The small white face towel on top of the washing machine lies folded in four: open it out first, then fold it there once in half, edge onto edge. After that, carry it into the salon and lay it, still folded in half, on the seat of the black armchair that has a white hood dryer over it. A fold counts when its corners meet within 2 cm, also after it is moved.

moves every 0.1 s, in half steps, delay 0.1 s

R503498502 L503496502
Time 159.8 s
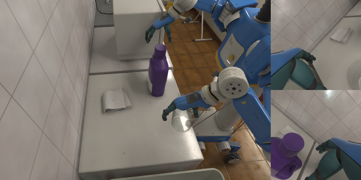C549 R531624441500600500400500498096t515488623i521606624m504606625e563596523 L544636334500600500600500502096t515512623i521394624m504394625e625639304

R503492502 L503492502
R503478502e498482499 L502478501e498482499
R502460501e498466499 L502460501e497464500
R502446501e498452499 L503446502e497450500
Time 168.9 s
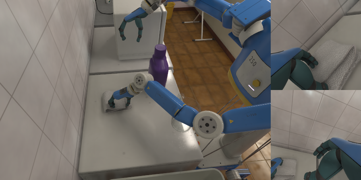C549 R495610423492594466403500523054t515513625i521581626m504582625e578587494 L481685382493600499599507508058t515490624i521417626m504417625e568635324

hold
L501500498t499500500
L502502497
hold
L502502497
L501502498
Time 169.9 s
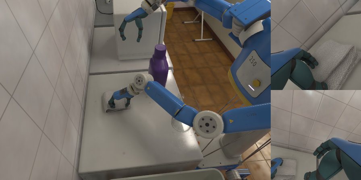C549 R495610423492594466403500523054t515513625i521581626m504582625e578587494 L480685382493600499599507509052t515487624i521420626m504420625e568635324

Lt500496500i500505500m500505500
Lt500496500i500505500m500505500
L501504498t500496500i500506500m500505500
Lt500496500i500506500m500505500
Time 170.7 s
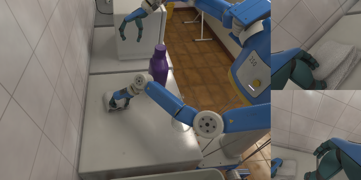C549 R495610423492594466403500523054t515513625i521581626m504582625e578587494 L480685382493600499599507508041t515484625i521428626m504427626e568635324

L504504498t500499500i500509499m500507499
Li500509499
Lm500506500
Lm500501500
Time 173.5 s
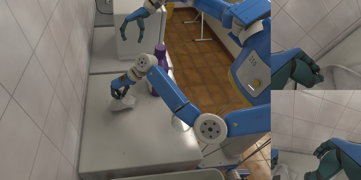C549 R497606414488591460404500528054t515513625i521581626m504582625e574587492 L483649370494600499597506525001t515468624i521453625m502451625e563625314

R513490455488508503500 L515394436500476497500
R513490455488506503500e486504489 L516396435500476497500
R513490455488506506500 L515398436501476498500
R513492452488508506500 L516398435501476498500
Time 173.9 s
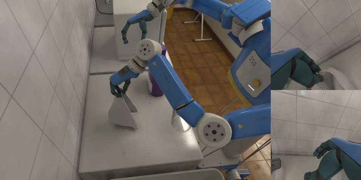C549 R499604406484587453406500533054t515513625i521581626m504582625e571588489 L486629357496600498591505540001t515468624i521453625m502451625e560617309

R513492452489508504500 L516396435500476497500e486440482
R513492452489508504500 L515396436500476497500e486424475
R513490455489506504500 L513398435501476498500e490394453
R513490455489506504500 L513398435501476498500e499370437
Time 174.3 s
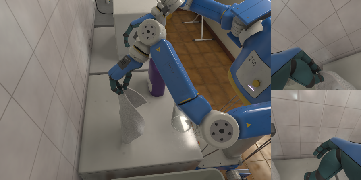C549 R501603396478582448408500538054t515513625i521581626m504582625e567590485 L488609345497600498584503555001t514468624i521453625m502451625e558603303

R515490454489506504500 L516396432501474498500t505464485e510362443
R515490454488508506500 L517396433501474498500e519368457
R513492455488508506500 L518396436501476498500m503511494e526380469
R512492454491508506500 L516394435501476498500i497522488e531388478
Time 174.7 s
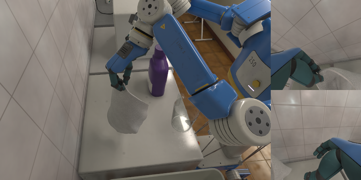C549 R503602387473577442410500543054t515513625i521581626m504582625e562592480 L491589332499600499573502569001t514467625i521452625m503450625e561576293

R512492457491508506500 L517400438501478498500e531400488
R512492457491506506500 L515404439501478498500m499512493e534408498
R512492461491506506500 L512414447503480500500e529424504
R510494470492504504500 L510434460503484500500e523446510
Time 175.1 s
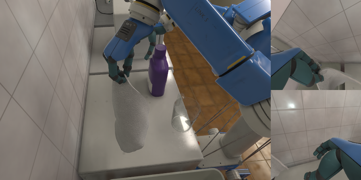C549 R504600379467572439412500547054t515513625i521581626m504582625e557593474 L494571320500600500561500579001t515467625i521452625m506450625e568558292

R506494482 L508458476500490500500
L506480489
hold
hold
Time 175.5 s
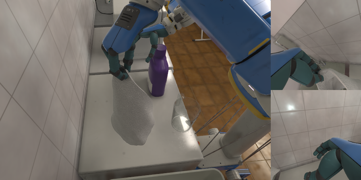C549 R505600376466571438412500548054t515513625i521581626m504582625e556594472 L494565317500600500558500582001t515467625i521452625m506450625e570554292

hold
hold
hold
L504498501
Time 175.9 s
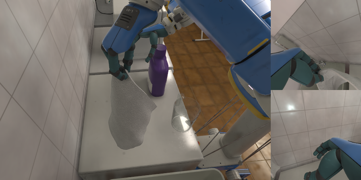C549 R505600376466571438412500548054t515513625i521581626m504582625e556593472 L494565317500600500558500582001t515467625i521452625m506450625e570554292

L504500501
hold
hold
hold
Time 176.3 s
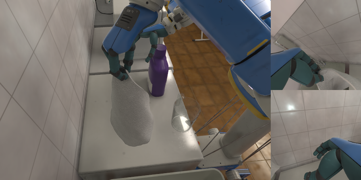C549 R505600377466571438412500548054t515513625i521581626m504582625e556593472 L494566317500600500558500582001t515467625i521452625m506450625e570554292

hold
hold
hold
hold
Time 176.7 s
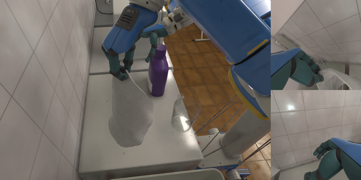C549 R505600377466571438412500548054t515513625i521581626m504582625e556593472 L494566317500600500558500582001t515467625i521452625m506450625e570554292

hold
hold
hold
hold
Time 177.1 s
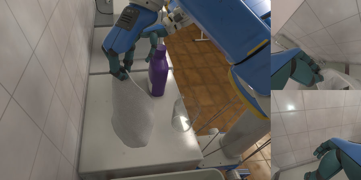C549 R505600377466571438412500548054t515513625i521581626m504582625e556593472 L494566317500600500558500582001t515467625i521452625m506450625e570554292

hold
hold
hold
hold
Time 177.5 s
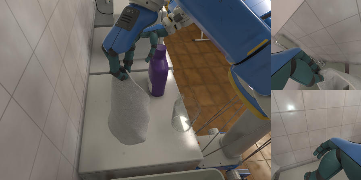C549 R505600377466571438412500548054t515513625i521581626m504582625e556593472 L494566317500600500558500582001t515467625i521452625m506450625e570554292

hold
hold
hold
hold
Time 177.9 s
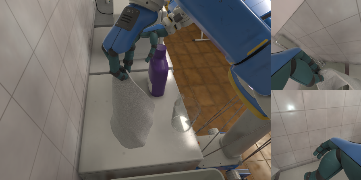C549 R505600377466571438412500548054t515513625i521581626m504582625e556593472 L494566317500600500558500582001t515467625i521452625m506450625e570554292

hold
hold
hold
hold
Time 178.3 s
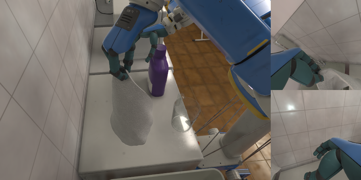C549 R505600377466571438412500548054t515513625i521581626m504582625e556593472 L494566317500600500558500582001t515467625i521452625m506450625e570554292

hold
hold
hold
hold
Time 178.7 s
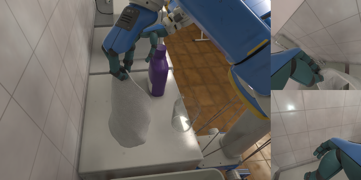C549 R505600377466571438412500548054t515513625i521581626m504582625e556593472 L494566317500600500558500582001t515467625i521452625m506450625e570554292

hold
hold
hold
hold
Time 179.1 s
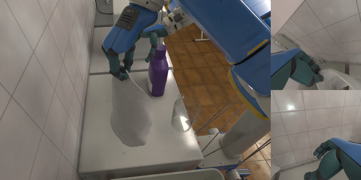C549 R505600377466571438412500548054t515513625i521581626m504582625e556593472 L494566317500600500558500582001t515467625i521452625m506450625e570554292

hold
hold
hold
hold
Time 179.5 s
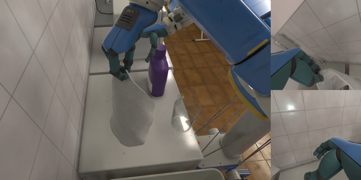C549 R505600377466571438412500548054t515513625i521581626m504582625e556593472 L494566317500600500558500582001t515467625i521452625m506450625e570554292

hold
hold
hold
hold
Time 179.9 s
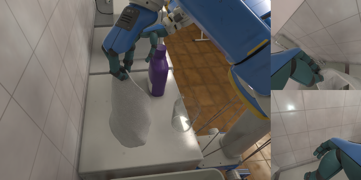C549 R505600377466571438412500548054t515513625i521581626m504582625e556593472 L494566317500600500558500582001t515467625i521452625m506450625e570554292

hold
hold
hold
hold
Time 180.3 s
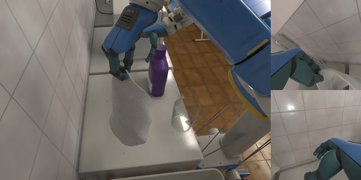C549 R505600377466571438412500548054t515513625i521581626m504582625e556593472 L494566317500600500558500582001t515467625i521452625m506450625e570554292

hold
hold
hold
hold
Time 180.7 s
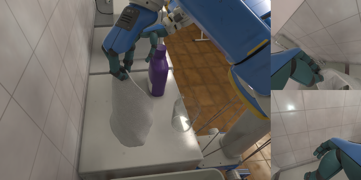C549 R505600377466571438412500548054t515513625i521581626m504582625e556593472 L494566317500600500558500582001t515467625i521452625m506450625e570554292

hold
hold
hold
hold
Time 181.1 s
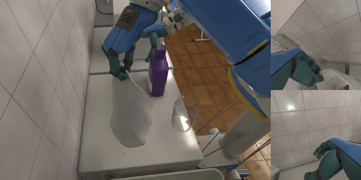C549 R505600377466571438412500548054t515513625i521581626m504582625e556593472 L494566317500600500558500582001t515467625i521452625m506450625e570554292

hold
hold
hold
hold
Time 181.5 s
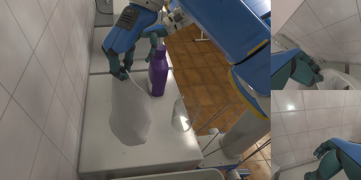C549 R505600377466571438412500548054t515513625i521581626m504582625e556593472 L494566317500600500558500582001t515467625i521452625m506450625e570554292

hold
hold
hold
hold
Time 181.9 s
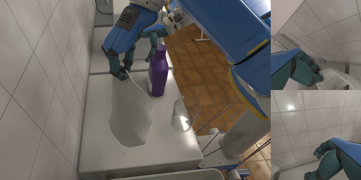C549 R505600377466571438412500548054t515513625i521581626m504582625e556593472 L494566317500600500558500582001t515467625i521452625m506450625e570554292

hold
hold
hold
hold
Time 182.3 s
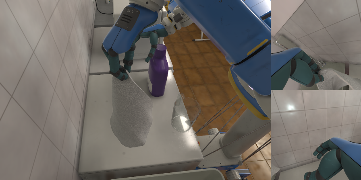C549 R505600377466571438412500548054t515513625i521581626m504582625e556593472 L494566317500600500558500582001t515467625i521452625m506450625e570554292

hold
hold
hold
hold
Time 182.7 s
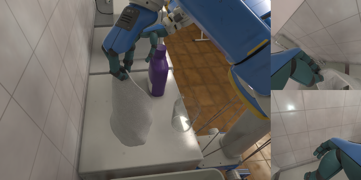C549 R505600377466571438412500548054t515513625i521581626m504582625e556593472 L494566317500600500558500582001t515467625i521452625m506450625e570554292

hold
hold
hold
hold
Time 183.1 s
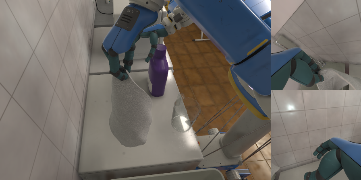C549 R505600377466571438412500548054t515513625i521581626m504582625e556593472 L494566317500600500558500582001t515467625i521452625m506450625e570554292

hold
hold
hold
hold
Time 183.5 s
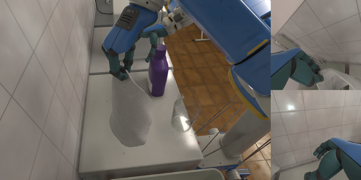C549 R505600377466571438412500548054t515513625i521581626m504582625e556593472 L494566317500600500558500582001t515467625i521452625m506450625e570554292

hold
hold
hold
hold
R508498483500508503500
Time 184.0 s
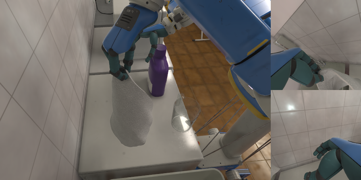C549 R505600377466571438412500548054t515513625i521581626m504582625e556593472 L494566317500600500558500582001t515467625i521452625m506450625e570554292

R512498464501514506500
R517500440503522510500
R519500424503528512500
R523500412504532515500e451488371
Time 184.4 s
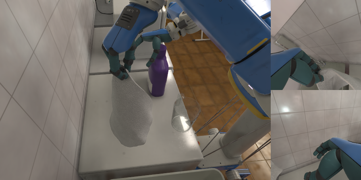C549 R507600367454569444420495560054t515513625i521581626m504582625e549593458 L494566317500600499558500582001t515467625i521452625m506450625e570554292

R524500411505534516500e461482361
R524500411506534515500e475454359
R522504414506532512500e494408368
R509508427506526512500e507404390
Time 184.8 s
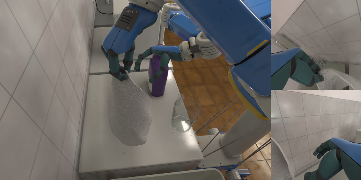C549 R510601350436565459436485576054t515513625i521581626m504582625e544583430 L494566317500600500558500582001t515467625i521452625m506450625e570554292

R496514442506520509500e511440411
R480524460502512504500e507486440
R469530474
R463532482
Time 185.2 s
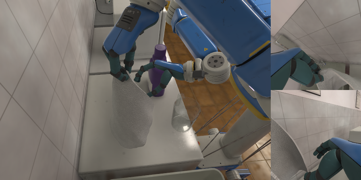C549 R507606340429563468445480581054t515512625i521581626m504582625e545576416 L495566316500600500558500582001t515467625i521452625m506450625e570554292

R462532487
R467528488
R474524491
R488512493
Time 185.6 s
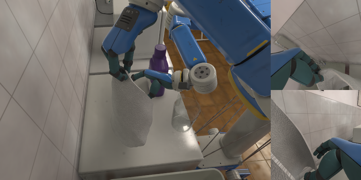C549 R499612337430563468445481581054t515513625i521581626m504582625e545581414 L494566317500600500558500582001t515467625i521452625m506450625e570554292

hold
hold
R502496504
hold
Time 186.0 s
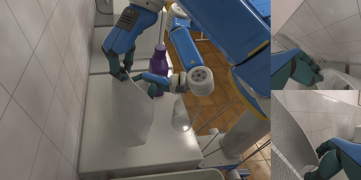C549 R499613337430563467445481581054t515513625i521581626m504582625e545581413 L495566317500600500558500582001t515467625i521452625m506450625e570554292

hold
hold
R502498504
hold
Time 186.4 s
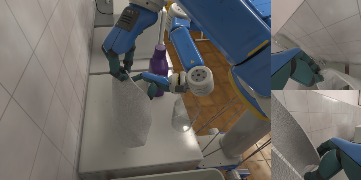C549 R498613337430563467445481581054t515513625i521581626m504582625e545581414 L494566317500600500558500582001t515467625i521452625m506450625e570554292

R504496505
R502496504
hold
hold
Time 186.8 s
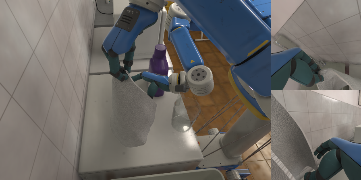C549 R498613337430563467445481581054t515512625i521581626m504582625e545581414 L495566317500600500558500582001t515467625i521452625m506450625e570554292

hold
hold
hold
hold
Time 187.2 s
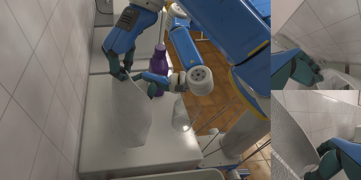C549 R498613337430563467445481581054t515513625i521581626m504582625e545581414 L495566317500600500558500582001t515467625i521452625m506450625e570554292

hold
hold
hold
hold
